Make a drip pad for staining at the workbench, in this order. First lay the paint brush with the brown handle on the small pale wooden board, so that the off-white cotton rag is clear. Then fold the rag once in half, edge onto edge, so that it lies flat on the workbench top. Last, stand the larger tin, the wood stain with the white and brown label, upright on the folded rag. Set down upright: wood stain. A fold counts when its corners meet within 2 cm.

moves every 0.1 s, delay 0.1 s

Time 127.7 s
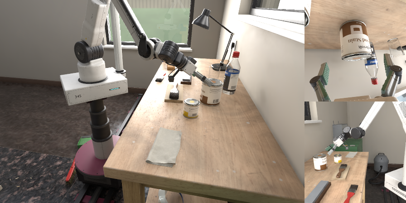C528 R560586473575562524469500595126e442466509

R504506502
R509513504
R516523507
R522530508
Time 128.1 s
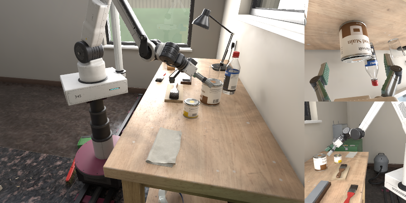C528 R562590474575562524469500595126e445468508

R524531509
R524529509
R522524508
R522521508
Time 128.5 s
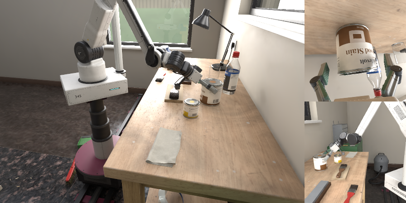C528 R570600477575561524469500595126e455475505

R520518507
R517515505
R510509503
hold
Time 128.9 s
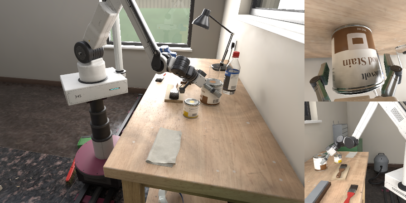C528 R576605479575562524469500595126e461479504

R501501501
hold
R501500500500500500460
R500500500500500500460
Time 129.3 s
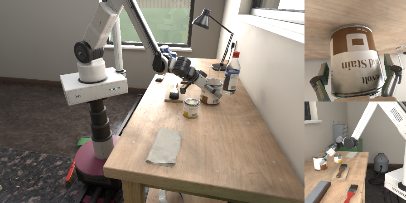C528 R577605479575562524469500595125e461479504

R500500499500500500460
R500500500500500500460
R500500500500500500490
R500500500500500500490
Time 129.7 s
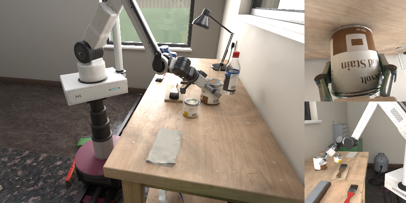C528 R576605479575562524470500595106e461479504

R501496501500499500490
R501487500500499500490
R500473500500500500490
R499459500
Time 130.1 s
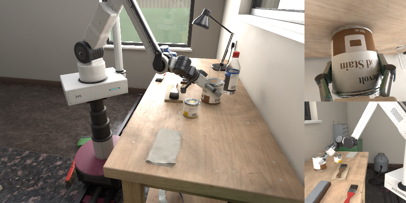C528 R577602479575562524469500595106e459477505

R496449497
R493446492
R485454481
R476467469
